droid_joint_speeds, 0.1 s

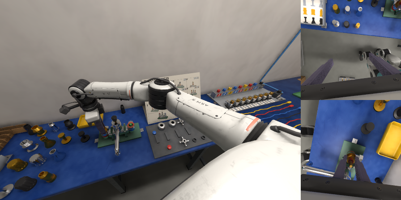R joints 82 -3 -87 52 -99 88 149, 547 26 101, 0 0 -100, 100 -8 0, 27. L joints 111 80 -81 122 -70 113 -134, 320 360 311, 0 0 -100, 0 -100 0, 128. Torso joints 373. Base. Head -30 40. Camera 144 -42 571, 66 -38 -64, -50 -87 0

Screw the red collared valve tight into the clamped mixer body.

[0.00, 0.00, 0.00, -0.01, 0.00, 0.00, 0.01, 0.84, 0.00, 0.00, 0.00, 0.00, 0.00, 0.00, 0.00, 0.00, 0.000, 0.000, 0.000, 0.00, 0.00, 0.00]
